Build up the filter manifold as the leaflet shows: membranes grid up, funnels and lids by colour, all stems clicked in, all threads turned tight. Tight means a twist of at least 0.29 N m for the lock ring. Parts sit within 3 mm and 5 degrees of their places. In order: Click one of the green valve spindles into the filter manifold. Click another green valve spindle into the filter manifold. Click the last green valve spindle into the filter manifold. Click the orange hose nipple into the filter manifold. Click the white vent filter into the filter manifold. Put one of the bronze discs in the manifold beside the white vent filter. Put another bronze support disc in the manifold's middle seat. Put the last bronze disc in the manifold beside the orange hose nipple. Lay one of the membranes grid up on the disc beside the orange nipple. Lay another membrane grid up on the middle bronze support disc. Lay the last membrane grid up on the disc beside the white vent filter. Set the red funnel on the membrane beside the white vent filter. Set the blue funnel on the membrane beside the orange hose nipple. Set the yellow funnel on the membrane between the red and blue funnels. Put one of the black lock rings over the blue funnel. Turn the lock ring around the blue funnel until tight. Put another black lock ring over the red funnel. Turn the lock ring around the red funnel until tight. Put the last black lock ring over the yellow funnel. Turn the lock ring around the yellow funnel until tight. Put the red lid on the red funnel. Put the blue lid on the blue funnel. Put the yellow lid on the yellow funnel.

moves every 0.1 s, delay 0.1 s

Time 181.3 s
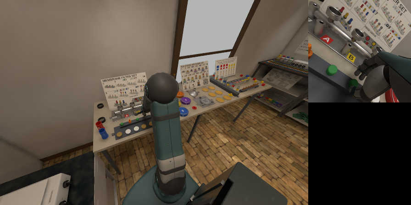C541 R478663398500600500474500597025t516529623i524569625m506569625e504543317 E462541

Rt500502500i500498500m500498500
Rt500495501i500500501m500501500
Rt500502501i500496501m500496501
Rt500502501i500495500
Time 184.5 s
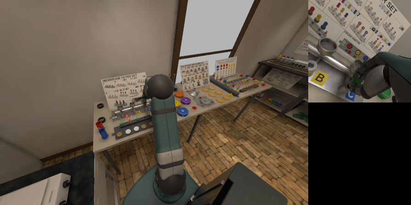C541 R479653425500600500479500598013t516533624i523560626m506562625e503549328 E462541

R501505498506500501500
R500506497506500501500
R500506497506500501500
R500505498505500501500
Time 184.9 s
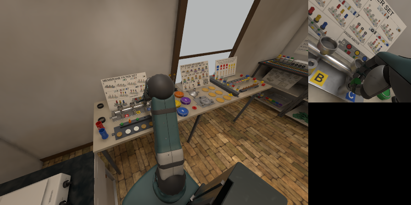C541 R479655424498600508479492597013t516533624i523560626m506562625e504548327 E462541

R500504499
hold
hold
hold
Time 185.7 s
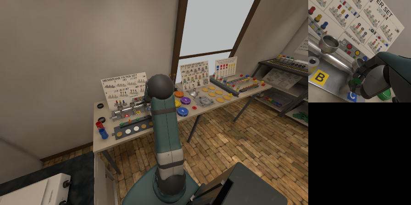C541 R479657424497599513479487597014t516533624i524560626m507562626e504549327 E462541

Rt500497500i500503500m500503500
Rt500496500i499504500m500504500
hold
Rt500499500
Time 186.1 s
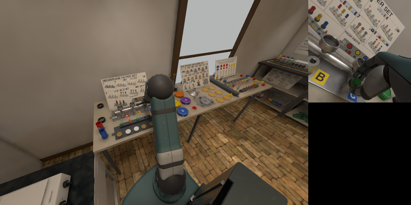C541 R479658424497599513479487597019t515530624i524563626m507565626e504549327 E462541

hold
R500499500t500498500i500504500m500504500
R501494498503500501500t500497500m500505500
R501489497506500501500t500505500i501494500m500501500
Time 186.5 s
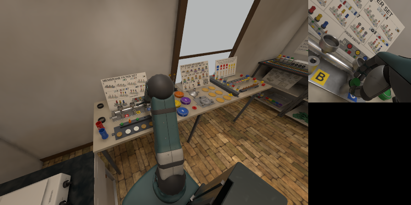C541 R479657424497599513479487597023t515528624i523566626m506566625e504549327 E462541

R500490498505500501500t500505500i501494500m500499500
R500495499t500505500i500494500m500499500
R500499500t500505500i500493500m500501500
hold
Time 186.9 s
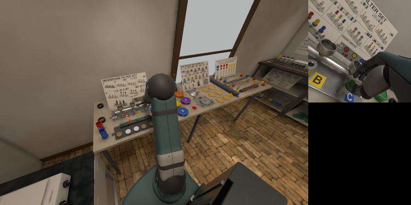C541 R479654423496598519480481596018t515532624i524562626m506568625e504547324 E462541

R500502501t500504500i500493499
R499505502t500504500i500493499
R499506503t500504500
R499506502t500504500
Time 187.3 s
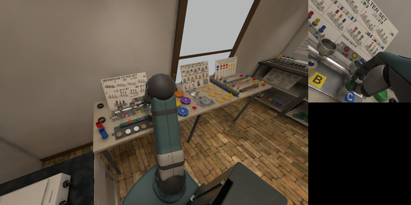C541 R479655424496598518480481596010t515536624i524554625m506569625e504547325 E462541

R500508501t500504500
R500509500t500505500
R500512500t500505498i499498499m500497499
R500515501t501510496i498495498m500494498
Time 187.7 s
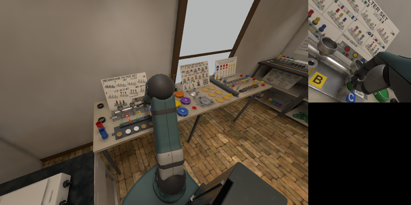C541 R479656425496598519480480596006t515540625i524551625m506569625e504548327 E462541

Rt501513495i498492498m500492498
R501514501i498493498
hold
hold
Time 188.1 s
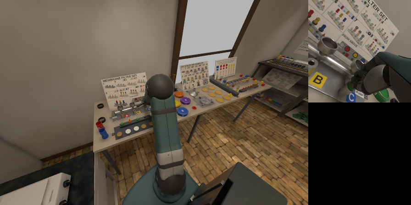C541 R479656425496598520480480596001t515540624i524550626m506562623e503549328 E462541

R501506501
R501496501
R499483500496500499500
R497471496495499499500t502511496
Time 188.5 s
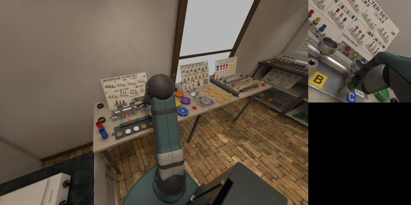C541 R479656424496598518480481596000t515542624i523549625m506561623e504548326 E462541

R491472480494497498500t502501498i500500499m500503500
R484480466494495498500t501488501i501511501m500507502
R479495457493494498500t501479501i501518500m500510502
R477509454493493498500t500480502i500517500
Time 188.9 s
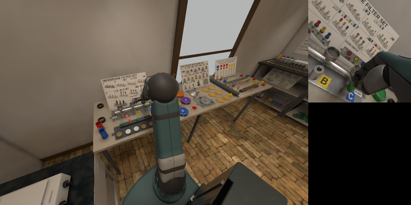C541 R475645416497599511475489596001t515542623i524553625m506564624e504542316 E462541

R478520455493493498500t500487501i500512500
R479526459494493498500
R483526468496494499500
R488523478498496500500
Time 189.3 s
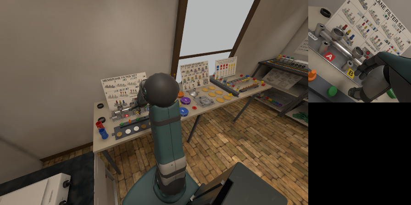C541 R467652397500600501465499594033t515523625i524570626m506571625e502540310 E462541

R494514489
R497505496
hold
hold
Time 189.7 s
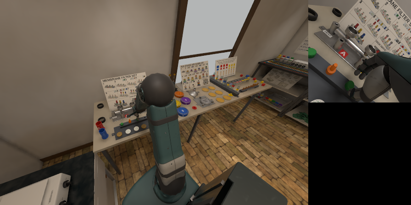C541 R464659391500600500462500593033t515523625i524571626m506571625e501541311 E462541

R500507500t500503500i500498500
R500514501t500502500m500498500
R500517501
R500514500m500498500
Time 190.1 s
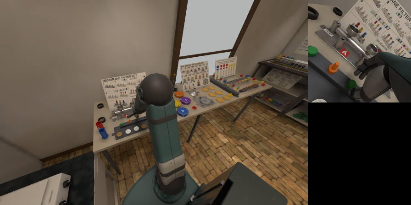C541 R463662391500600500462500593031t515524625i524569626m506571625e500542313 E462541

R500508499
hold
hold
Rt500505500i500494500m500495500
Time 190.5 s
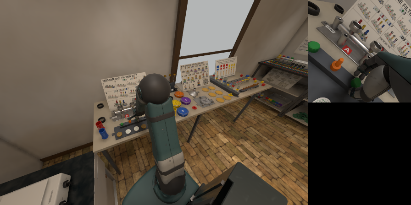C541 R463666391500600500462500593030t515524625i524569626m506569625e499543316 E462541

hold
Rt500506500i500493500m500495500
Rt500505500i500493500m500495500
Rt500505500i500493500m500495500
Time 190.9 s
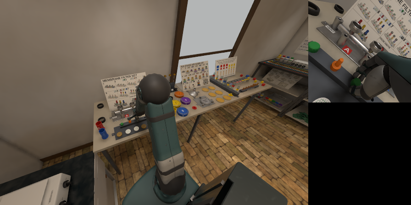C541 R463665391500600500462500593018t515530625i524562626m506564625e499543316 E462541

Rt500500499i499493500m500500499
Rt500507498i499496498m500497498
Rt501513496i498494497m500495497
Rt501514496
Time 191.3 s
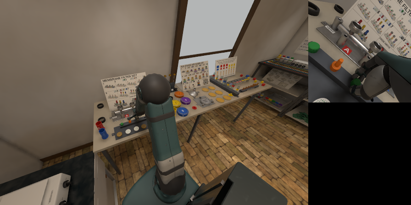C541 R463665391500600500462500593015t515530624i524559626m507563625e499543316 E462541

Rm499494499
Rt502512497
Rm500494498
Ri499493498
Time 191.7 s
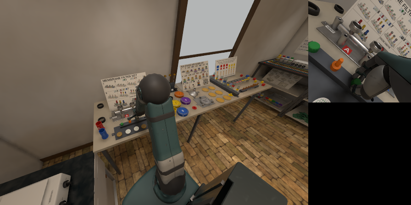C541 R463665391500600500462500593014t515532624i524559626m506562625e499543316 E462541

R500498500
R500486501
R500472502
R497461508
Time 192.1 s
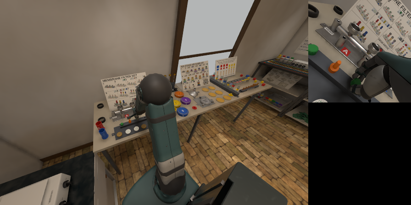C541 R463661391500600500462500593014t515532624i525559626m507562625e499542314 E462541

R492456517
R486463531
R482476541
R481495544
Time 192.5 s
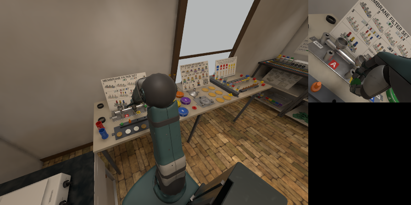C541 R459645402500600500462500593014t515532624i525559626m507562625e501540310 E462541

R484510538t502513496
R491522522t502515495i498493497m499493497
R497526508t502516495i498492497m499492497
R500518501t503517495
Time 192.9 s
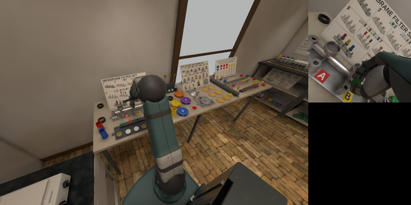C541 R454650414500600499462501593013t515532624i524559626m506562625e496547321 E462541

Rt502514495m500493497
R500501499t502511497i498494498m500494498
hold
R500501500501500500500
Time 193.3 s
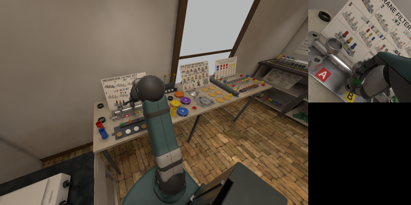C541 R454653414500600500462500593014t515532624i524559626m506562625e495548324 E462541

R501502499503499501500
R501503498505500502500
R501504498506500503500
R501505498506500502500
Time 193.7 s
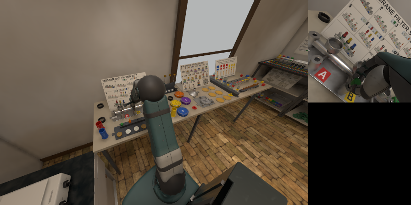C541 R454654414498600505462495592014t515532624i524559626m506562625e496548323 E462541

R501506498505500502500
R501506498504500502500
hold
hold
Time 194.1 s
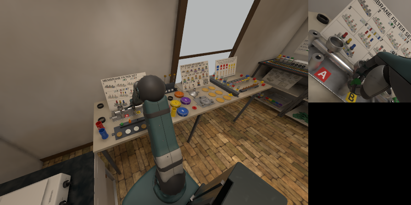C541 R454657414495599512462487592014t515532624i524559626m506562625e496548323 E462541

hold
R500502500
R500504500t501508498i500496499m500496499
Rt500503500i500499500m500499500
Rt500499500i500501500m500501500
